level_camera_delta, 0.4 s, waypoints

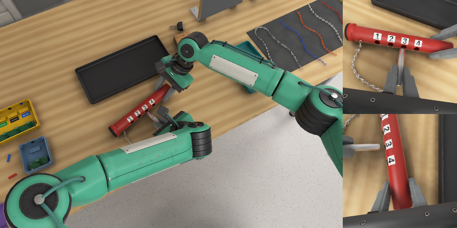R -34 831 444, -46 85 -26, -67 -13 73, 34. L -38 812 329, -48 72 51, 74 2 67, 11. Camera 852, 0 91 40, 100 0 0

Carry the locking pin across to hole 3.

R500500500500500500466 L501500502500500500489
